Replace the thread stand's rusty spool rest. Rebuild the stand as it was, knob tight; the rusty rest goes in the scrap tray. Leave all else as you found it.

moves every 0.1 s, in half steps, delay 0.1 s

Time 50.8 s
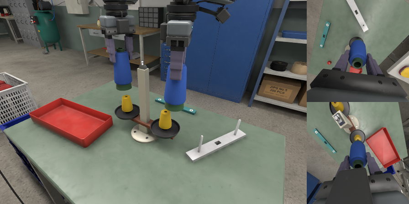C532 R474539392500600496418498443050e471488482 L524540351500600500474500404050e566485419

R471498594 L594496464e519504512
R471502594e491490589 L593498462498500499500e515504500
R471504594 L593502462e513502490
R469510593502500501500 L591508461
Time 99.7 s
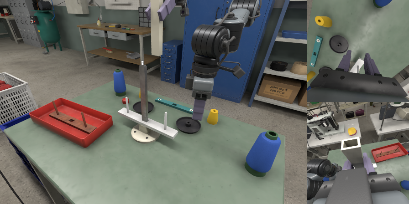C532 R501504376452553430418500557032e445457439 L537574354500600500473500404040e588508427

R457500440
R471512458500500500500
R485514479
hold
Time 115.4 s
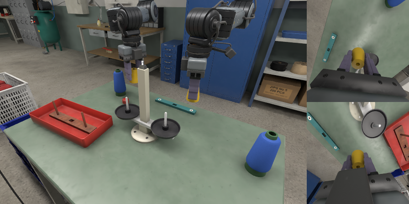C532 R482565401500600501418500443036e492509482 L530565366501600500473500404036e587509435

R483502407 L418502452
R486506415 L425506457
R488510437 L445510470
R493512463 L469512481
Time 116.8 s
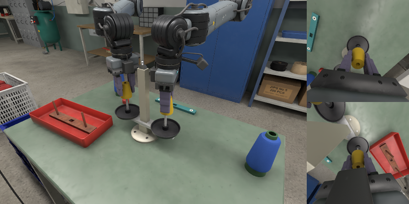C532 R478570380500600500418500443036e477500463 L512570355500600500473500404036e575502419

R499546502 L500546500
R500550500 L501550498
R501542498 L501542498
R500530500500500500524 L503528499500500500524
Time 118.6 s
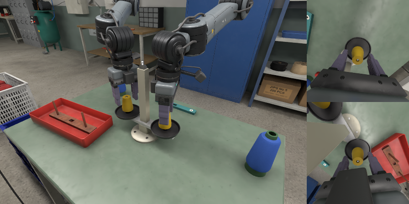C532 R478573381500600500418500443060e477501465 L513573355500600500473500404060e575502419

R478468577 L579470469
R472488597 L596486465
R472496598 L595494462
R470498598 L594496460
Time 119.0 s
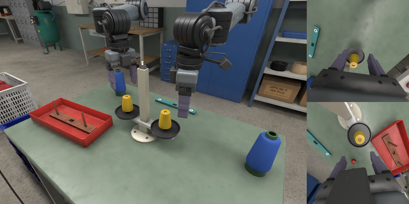C532 R473566398500600500418500443074e487508481 L530567348500600500473500404074e583505421

R470500598 L593498462
R472502597 L595500462
R472502597e548508569 L595502462
R472502597e545504570 L595502462
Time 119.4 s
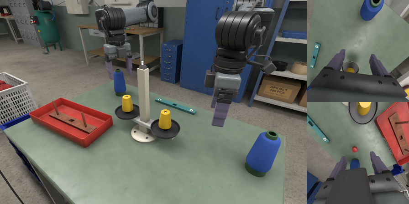C532 R466566419500600500418500443074e498511495 L551566339500600500473500404074e589506420

R472502597 L592502463
R473504588e538496552 L588502462
R475506578e529494550 L581502465
R482506562e518494537 L559506476
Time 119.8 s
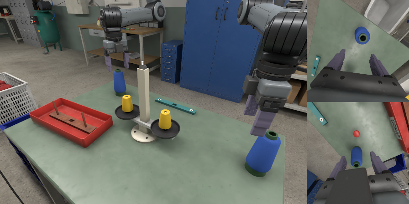C532 R460567439500600500418500443074e507510507 L572567331500600500473500404074e595505416

R489508539 L536508484
R493506517 L517506490
hold
L499500502
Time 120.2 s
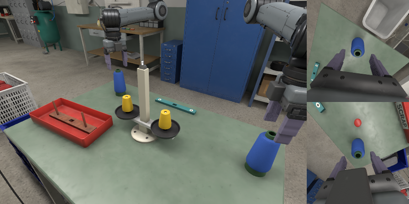C532 R458568447500600500418500443074e508510511 L579568328500600500473500404074e597504414

hold
hold
R500502500 L500502500
Re484490513 Le501490503
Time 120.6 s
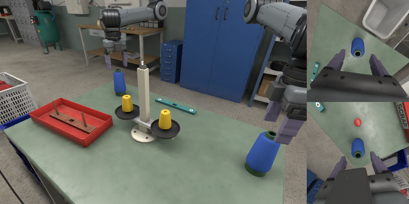C532 R458568447500600500418500443074e508510511 L579568328500600500473500404074e597504414

Re469480524 Le504478501
Re456474530 Le505468498
Re451470532 Le509464495
Re445464534 Le507460492
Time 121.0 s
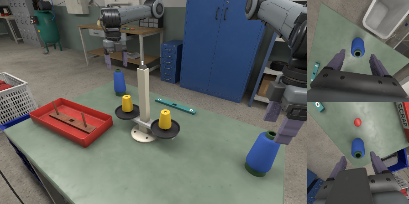C532 R458568447500600501418500443074e499504517 L579568328500600500473500404074e598497414

Re444460532 Le508458490
Re448460527 Le506460491
R500500500e458464520 L500500500e503464493
R500498500e467470513 Le503470493
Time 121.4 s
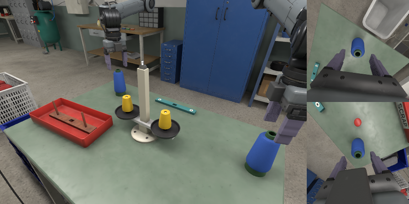C532 R458568447500600501418500443074e488496523 L579568328500600500473500404074e599489411

Re477478508 L500498500e502478494
Le501488498
hold
hold
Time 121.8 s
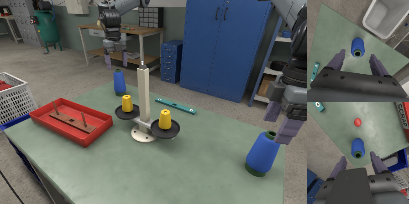C532 R458568447500600500418500443074e484492524 L579568328500600500473500404074e600485410

R501514498 L500514500
R501530498 L498530499
R498542499 L496542500
R499548497500500500460 L498548499500500500460
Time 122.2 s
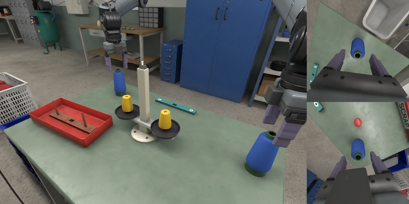C532 R458573447500600500418500443074e478492525 L579573328500600500473500404074e599484408

R500542500500500500460 L500542500500500500460
R502528501498500499460 L503528499498500499460
R500514500 L502514501
R500504500500500500460 L500504500500500500460
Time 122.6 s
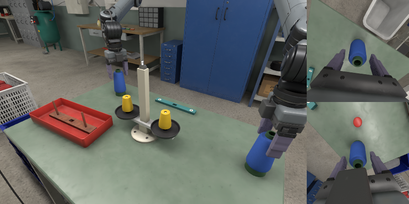C532 R458581447500600500418500443059e474491524 L579581328501600500473500404062e598482404

R500500500500500500460 L498500499500500500460
R500500500500500500490 L500500500499500502490
R499500502500500500490 L500500500500500500490
R500500500500500500490 L500500500500500500490
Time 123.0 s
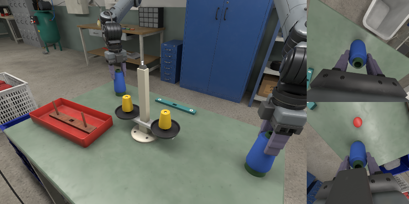C532 R458581447500600500418500443051e474491524 L579581328500600500473500404050e598481404

hold
hold
hold
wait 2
R500484500 L500484500
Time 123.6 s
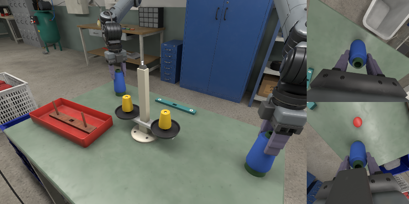C532 R458581447500600500418500443051e474491524 L578581328500600500473500404050e598482404

R500466500 L500464500
R503442497 L497440501
R504420491 L492420503
R506412479 L480410507
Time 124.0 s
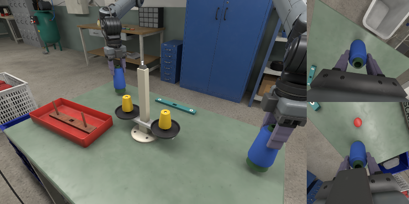C532 R458571446500600500418500443051e483493523 L578571329500600500473500404050e600486411

R510412465 L465410512
R514418449 L447420520
R520430435 L433432527
R523444421 L420446533
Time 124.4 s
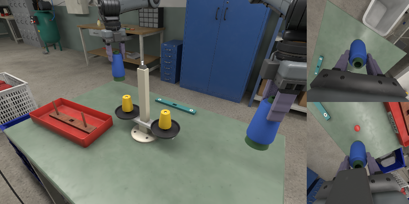C532 R461553438500600500418500443051e503494505 L569552332500600499473500404050e594489418

R526456413e496498445 L413460534
R528468408e473500459 L409472535
R529480406e459502462 L408482537
R529488406e456500454 L407488538
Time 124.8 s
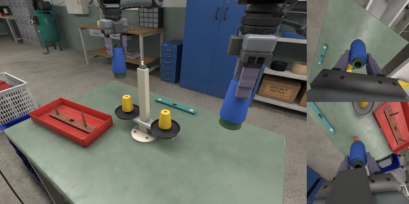C532 R467544418500600501418501443051e498494494 L550544340500600500473500404050e586489421

R529494406 L405494538
R529498404 L405498538
R529498404 L406500536
R527502410 L411504535
